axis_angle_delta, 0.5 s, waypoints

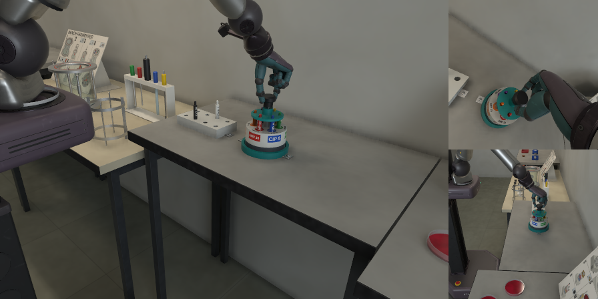R 565 -255 156, 3 0 -100, 98 -22 3, 21, tips 15 22 124, 14 70 125, 7 45 63, -11 43 56, -22 42 51. Base. Camera -222 -680 422, 73 53 -43, 59 -80 2

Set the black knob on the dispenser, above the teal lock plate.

position: 0.0 0.0 -0.2; gripper: 0.7; thumb: 0.0 -0.1 0.0; index: 0.0 -0.1 0.0; middle: 0.0 -0.1 0.1; ring: 0.0 0.0 0.0; little: 0.1 -0.1 0.1
base: 0.0 0.0 0.0
